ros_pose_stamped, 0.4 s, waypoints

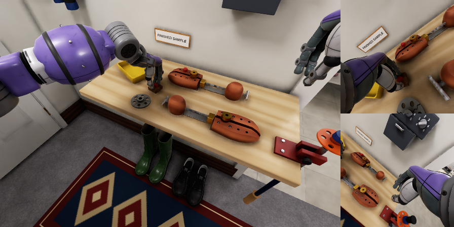R 470 -193 231, 0 0 -100, 99 -13 0, 18, tips 15 30 124, 24 63 126, 6 63 125, -10 40 66. L 640 158 30, 0 0 -100, -96 29 0, 19, tips 15 -27 124, 23 -63 126, 7 -58 126, -10 -40 66. Base. Camera 179 14 405, 65 12 -75, 18 -98 0
right_pose: {position: {x: 0.4705, y: -0.1929, z: 0.2314}, orientation: {x: -0.750, y: -0.661, z: -0.001, w: 0.002}}
right_gripper: {position: 0.0179}
right_thumb: {thumb_x: 0.0149, thumb_y: 0.0303, thumb_z: 0.1242}
right_index: {index_x: 0.0242, index_y: 0.0635, index_z: 0.1255}
right_middle: {middle_x: 0.0063, middle_y: 0.0629, middle_z: 0.1249}
right_ring: {ring_x: -0.0098, ring_y: 0.0405, ring_z: 0.0657}
left_pose: {position: {x: 0.6399, y: 0.1581, z: 0.0301}, orientation: {x: -0.596, y: 0.803, z: 0.000, w: 0.000}}
left_gripper: {position: 0.0190}
left_thumb: {thumb_x: 0.0153, thumb_y: -0.0267, thumb_z: 0.1244}
left_index: {index_x: 0.0233, index_y: -0.0629, index_z: 0.1256}
left_middle: {middle_x: 0.0065, middle_y: -0.0585, middle_z: 0.1258}
left_ring: {ring_x: -0.0099, ring_y: -0.0404, ring_z: 0.0659}
base: {forward: 0.0000, left: 0.0000, turn_left: 0.000}

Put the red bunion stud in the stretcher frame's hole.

right_pose: {position: {x: 0.4707, y: -0.1932, z: 0.2313}, orientation: {x: -0.750, y: -0.661, z: -0.001, w: 0.001}}
right_gripper: {position: 0.0183}
right_thumb: {thumb_x: 0.0151, thumb_y: 0.0303, thumb_z: 0.1242}
right_index: {index_x: 0.0248, index_y: 0.0636, index_z: 0.1255}
right_middle: {middle_x: 0.0059, middle_y: 0.0622, middle_z: 0.1247}
right_ring: {ring_x: -0.0098, ring_y: 0.0402, ring_z: 0.0655}
left_pose: {position: {x: 0.6398, y: 0.1584, z: 0.0283}, orientation: {x: -0.596, y: 0.803, z: 0.000, w: 0.001}}
left_gripper: {position: 0.0000}
left_thumb: {thumb_x: 0.0154, thumb_y: -0.0302, thumb_z: 0.1244}
left_index: {index_x: 0.0233, index_y: -0.0550, index_z: 0.1257}
left_middle: {middle_x: 0.0066, middle_y: -0.0537, middle_z: 0.1254}
left_ring: {ring_x: -0.0099, ring_y: -0.0404, ring_z: 0.0660}
base: {forward: 0.0000, left: 0.0002, turn_left: 0.000}
